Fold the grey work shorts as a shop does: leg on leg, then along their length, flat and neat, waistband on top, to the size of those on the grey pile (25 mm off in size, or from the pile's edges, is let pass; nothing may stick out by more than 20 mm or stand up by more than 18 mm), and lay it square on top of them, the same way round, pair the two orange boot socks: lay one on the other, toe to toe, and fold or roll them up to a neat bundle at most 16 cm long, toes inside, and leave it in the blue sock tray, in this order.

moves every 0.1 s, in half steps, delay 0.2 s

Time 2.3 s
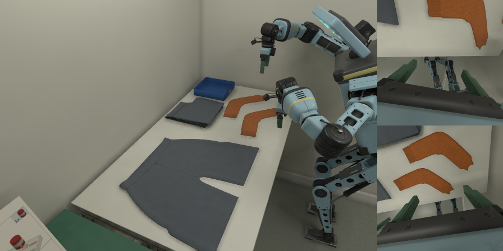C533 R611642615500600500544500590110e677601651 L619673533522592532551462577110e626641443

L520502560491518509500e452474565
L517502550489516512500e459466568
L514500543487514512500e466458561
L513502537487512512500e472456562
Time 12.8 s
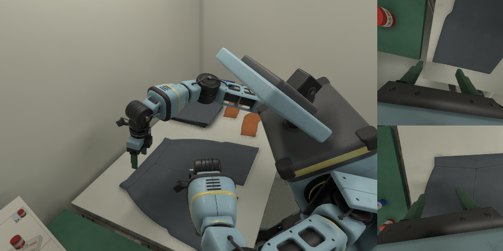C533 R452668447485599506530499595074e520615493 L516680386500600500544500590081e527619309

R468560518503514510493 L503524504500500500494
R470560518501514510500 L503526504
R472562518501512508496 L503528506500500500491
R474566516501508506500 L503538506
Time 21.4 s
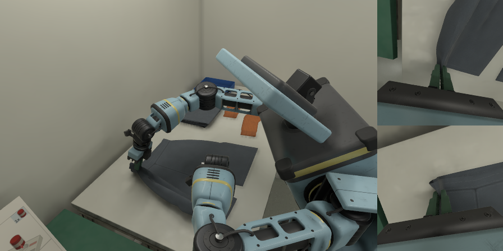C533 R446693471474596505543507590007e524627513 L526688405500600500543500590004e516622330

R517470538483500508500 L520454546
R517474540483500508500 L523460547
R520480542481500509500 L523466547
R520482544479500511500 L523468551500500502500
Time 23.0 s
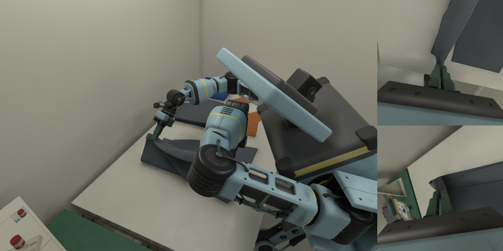C533 R460680502451576457534561571007e559634554 L543666442500600500543500590004e517608369

hold
L500500500
hold
hold
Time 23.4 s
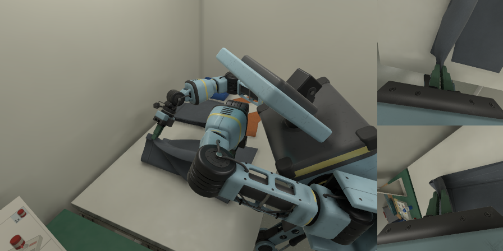C533 R460681502451576457534562571007e559634554 L543666442500600500543500590004e517608369

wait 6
R500500498
R499500496 L498500498 B499499500
R497500496 L497500494 B499498500
R497500496 L497500494 B499497500
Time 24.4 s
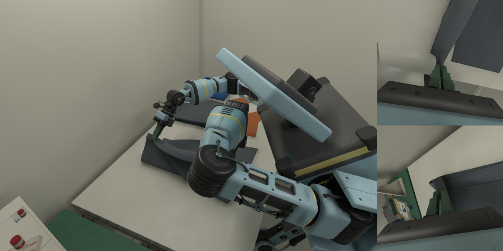C533 R460681502451576457534562571007e559634554 L543666442500600500543500590004e517608369

R497500494 L497498494 B499497500
R497500492 L497500492 B498496500
R497500490 L497500490 B498495500
R495500491 L497500490 B498495500
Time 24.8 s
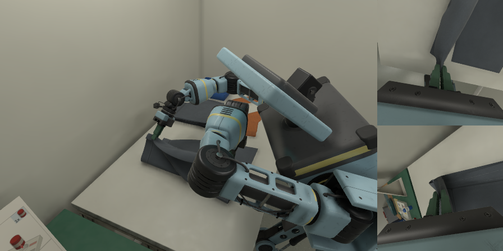C533 R460681502451576457534562571007e559634554 L543666442500600500543500590004e517608369

R492500489 L494500489 B498494500
R492500487 L492500487 B497494500
R494500487e489492493 L494498485 B497493500
R494498487 L494498485 B497492500
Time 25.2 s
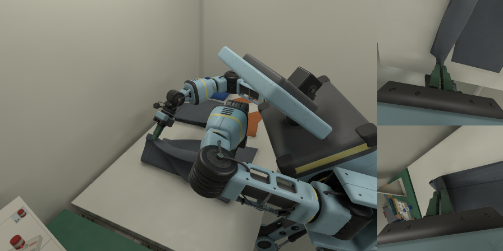C533 R460681502451576457534562571007e558634556 L543666442500600500543500590004e518608368

R492498483 L494500485 B497492500
R492502483 L492500483 B496491500
R491500481 L491500479 B496490500
R492498483 L491500481 B496490500
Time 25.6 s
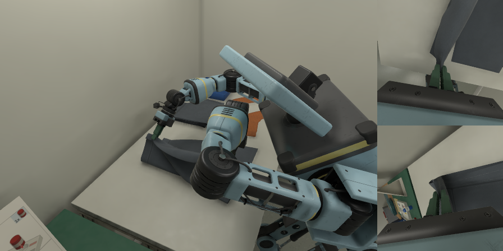C533 R460681502451576457534562571007e557633558 L543666442500600500543500590004e519609368

R489500481 L491500481 B495490500
R489500477 L491500477 B495489500
R491500477 L491498477 B495489500
R489500475 L489498477 B495488500
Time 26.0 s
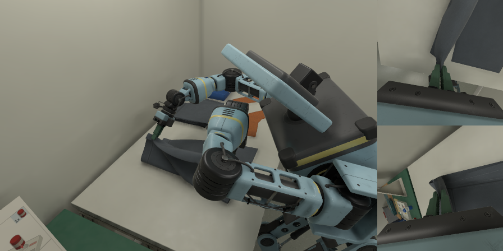C533 R460681502451576457534562571007e556633560 L543666442500600500543500590004e521609367

R489500475 L489500475 B495488500
R488500473 L488500473 B495487500
R487500476 L488500473 B495487499
R486500474 L488500473 B494486500
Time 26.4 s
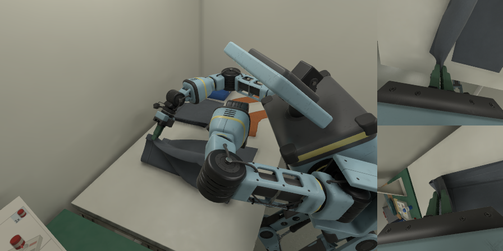C533 R460681502451576457534562571007e555633562 L543666442500600500543500590004e523610366

R486500474 L488500471 B494486500
R488500471 L488498471e506496467 B494486500
R486500472 L486498472 B494485500
R486500472 L486500472 B494485500
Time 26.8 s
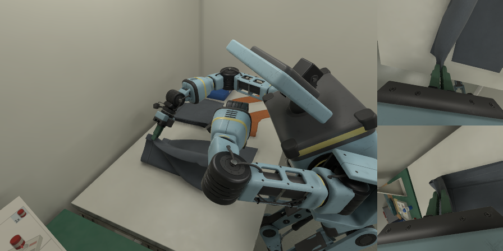C533 R460681502451576457534562571007e554633564 L543666441500600500543500590004e527611365

R486500472 L486500470 B493485500
R486500470e479490477 L486500470 B493485500
R486498468e479494477 L488500467 B493484500
R486498468e481496476 L488500467 B494484500
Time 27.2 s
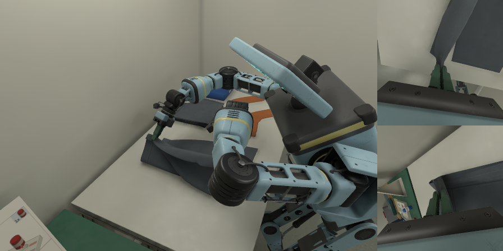C533 R460681502451576457534562571007e552632566 L543666442500600500543500590004e531611365

R486502470 L486500470498502498500 B494484500
R484496468 L484498468 B493484500
R486504470 L486502468 B493484500
R486498468 L488498467 B493484500
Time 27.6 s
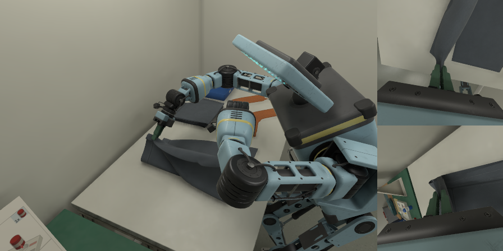C533 R460681502451576457534562571007e551632567 L543666442500600499544500590004e536613364

R484500468 L486498468 B493483500
R484500468 L486498468 B493483500
R484500468 L486500468 B493484500
R486498468 L486500468 B493484500
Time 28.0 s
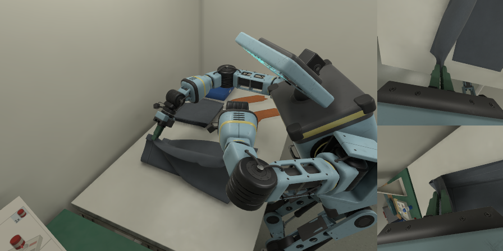C533 R460681502451576457534562571007e551632568 L543666441500600500543500590004e542614364

R486500468 L485500466 B493484500
R484500470 L486500468 B494484500
R484500470 L486500470 B494484499
R484498468 L486500470 B493484499
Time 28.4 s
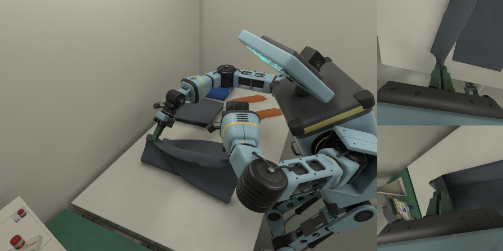C533 R461681501451576457534562571007e550633569 L543666441500600499544501590004e548616364

R486500470 L486500470 B493485500
R488498471 L488498469500500500500 B494485500
R486500472 L486498470 B494485500
R484500472 L486500472 B494485500
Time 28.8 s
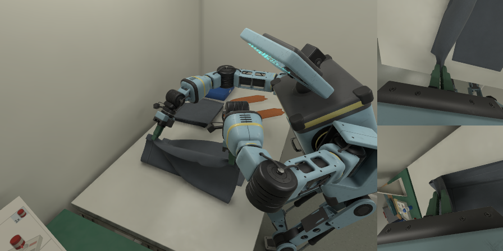C533 R461681502451576457534562571007e550633569 L543666441500600499544501590004e555618365

R486500472 L488500471 B494485500
R488498471 L488500471 B494486500
R488500473 L488500473 B494486500
R486500474 L488500473 B494486500
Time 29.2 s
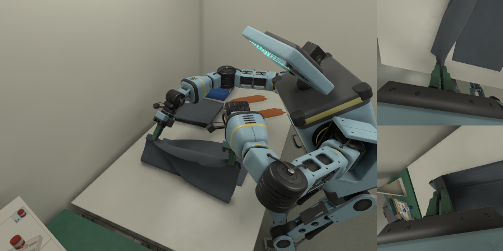C533 R460681502451576457534562571007e551634568 L543666441500600500544500590004e561619366

R487500476 L489500475 B494487500
R487500476 L489500475e517498479 B495488500
R488500473 L488500473 B495488500
R489500475 L489498475 B495488500
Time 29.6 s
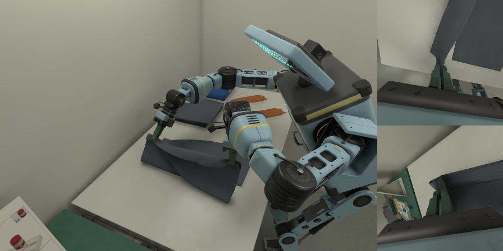C533 R461681502451576457534562571007e552635567 L543666441500600499544501590004e567620368

R489498479 L491498479 B495489500
R491500481 L491500479500500500500 B496489500
R489500481 L491500479 B496490500
R489500481 L491500481 B496490500
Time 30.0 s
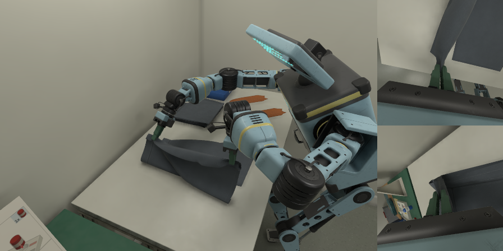C533 R461681502451576457534562571007e553635565 L543666441500600499544501590004e572620370

R491500481 L492498483 B496491500
R492500483 L494498483 B496491500
R492500485 L494500485 B497492500
R492500487 L494500485 B497493500
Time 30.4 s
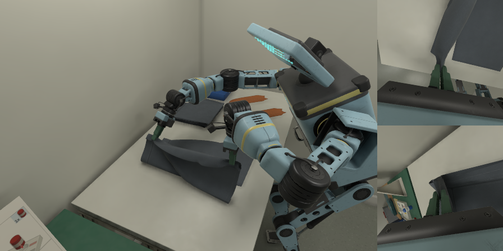C533 R461681501451576457534562571007e554636563 L543666441500600499543501590004e576621372

R492500489 L494500487 B497494500
R494500487 L494500487 B497494500
R494498489 L496500488 B498494500
R495500493 L497500490 B498495500
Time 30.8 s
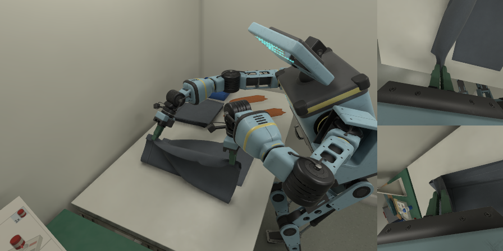C533 R461681501451576457534562571007e556636561 L543666441500600499543501590004e579622373

R495500493 L495500493 B498496500
R497500492 L497500492 B499497500
R497498494 L499500494 B499497500
R497500496 L497500496
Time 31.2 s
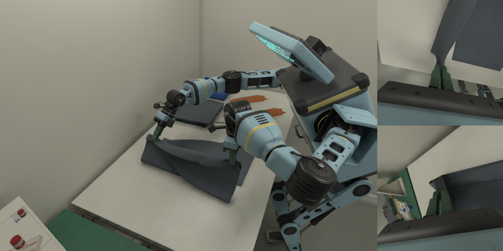C533 R461681502451576457534562571007e557637559 L543666441500600499544501590004e580622374

R498500498 B499499500
L500498498
hold
L500500498
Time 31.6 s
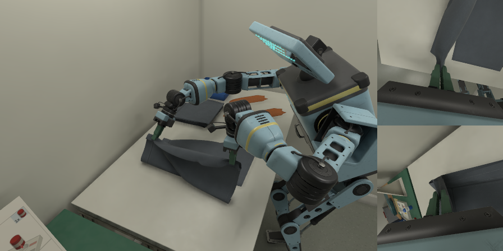C533 R461681502451576457534562571007e557637558 L543666441500600499543501590004e581622374

hold
hold
hold
hold
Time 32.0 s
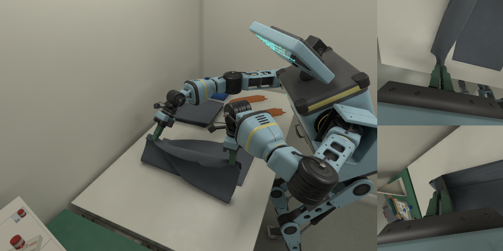C533 R461681501451576457534562571007e557637558 L543666441500600499543501590004e581622374

R500500500
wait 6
Le496512501
Le494520501
Re500502500 Le494524503
R501502504 L503500506498500500500
R503502508498500502500 L506500513
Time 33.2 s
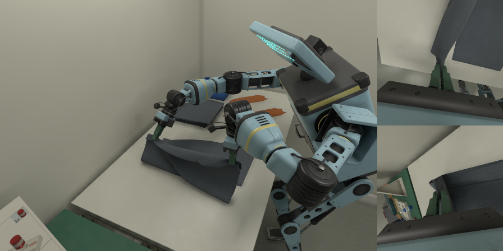C533 R461681501451576457534562571007e557637558 L543666441500600499543501590004e580626375

R506506515496500503500 L512500527494500503500e484488514
R509510523494500503500 L518500542492500503500e471484526
R509512525494500503500 L523502551492500503500e465488537
R510514527494500503500 L525504553492500503500e461490542
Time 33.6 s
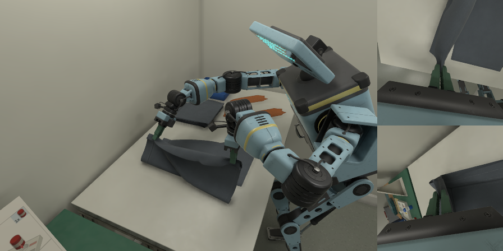C533 R462681503450575456533563570007e557638566 L545666445498600497543504590004e576624378

R509510525494500503500 L523504553491500505500e460488546
R511512525492500503500 L523506553491500505500e459494552
R509514523492500503500 L523506551490500503500e461498552
R509516523494500503500 L523508551492498503500
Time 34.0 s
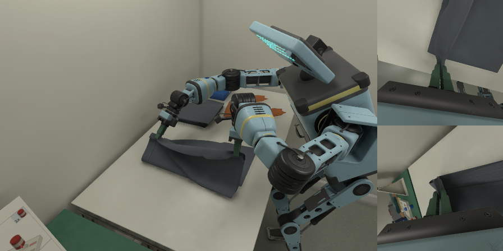C533 R464684509449572453532567567007e558640576 L550667457495599490543511590004e568622388

R509510519494500503500 L521508550491498505500
R509512519494500503500 L521510550489500506500
R507514519494500503500 L521514550487500506500
R507516521496500503500 L521518548487500506500
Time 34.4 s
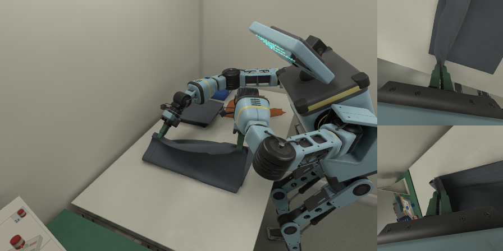C533 R466687513447568449531571564007e560643583 L555669468492598483542519589004e560621402

R508514517496500503500 L521524548487500508500
R508514517494500503500 L521528548487500508500
R506516517 L520530546487500506500
R504516516496500501500 L518532544487500506500
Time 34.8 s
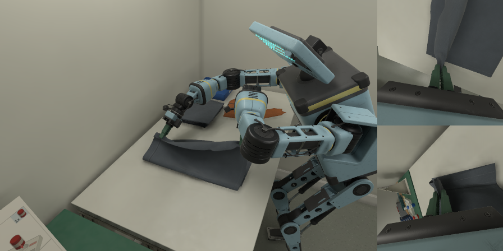C533 R468690517446565447529573561007e562645589 L560673478487596473541530587004e554621418

R504514514494500503500 L518534542487500506500
R506514513494500503500 L517534540487500506500
R506516513 L516534540487500508500e499506579
R506514511498500500500 L515536538487502508500
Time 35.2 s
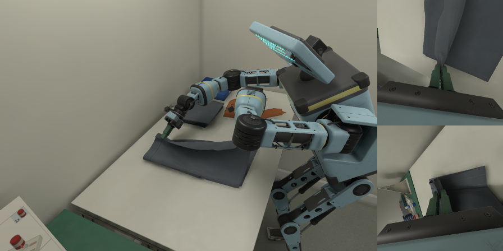C533 R469694521445563445528576559007e563649593 L564680488483592464539540583004e551624435

R505514509498500500500 L515538536487502506500
R503516510498500500500 L515542536487500506500
R501514510498500502500 L515542534487500508500
R504514512498500502500 L514544532485500508500
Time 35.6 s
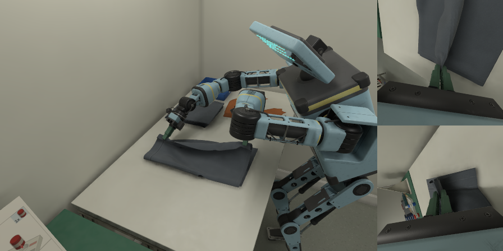C533 R470697523445561444528577557007e565651594 L568689496479586454537550578004e552627451

R505514509 L514544530485500506500
R503514508498500500500 L512544529487500506500
R503510504 L509538523491500505500
R501508504498500500500 L506524513495500505500
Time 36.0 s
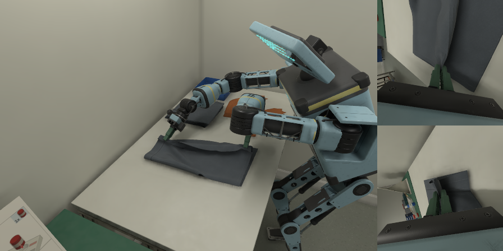C533 R471700525444560443527578557007e566653596 L571698503475580445534561572004e555633466

L503512506
hold
hold
R502498500 L506500499
